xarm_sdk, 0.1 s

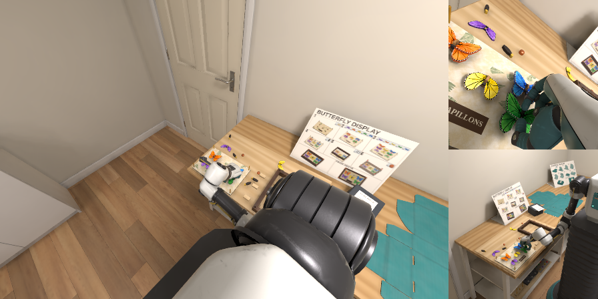R 319 -382 39, 3 -3 -100, 4 -100 3, 7, tips 17 29 106, 19 58 109, 6 45 65, -10 41 58, -21 41 52. Base. Head -46 49. Camera 45 -60 739, 46 -47 -75, -72 -70 0
arm.set_servo_cartesian([319.5, -382.4, 38.8, 178.3, -1.9, 2.6])
arm.set_gripper_position(64)
arm.move_thumb(17.1, 29.0, 106.4)
arm.move_index(18.8, 57.9, 108.8)
arm.move_middle(6.5, 44.6, 65.1)
arm.move_ring(-9.7, 41.3, 57.5)
arm.move_little(-21.4, 40.7, 52.4)
base.move(0.0, 0.0, 0.0)
head.move(-45.8, 48.6)

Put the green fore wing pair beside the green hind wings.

arm.set_servo_cartesian([319.9, -382.6, 34.5, 178.3, -1.9, 2.6])
arm.set_gripper_position(0)
arm.move_thumb(18.0, 31.4, 105.3)
arm.move_index(19.5, 52.9, 106.3)
arm.move_middle(6.5, 44.6, 65.0)
arm.move_ring(-9.8, 41.4, 57.2)
arm.move_little(-20.6, 39.9, 53.2)
base.move(-0.2, 0.0, 0.0)
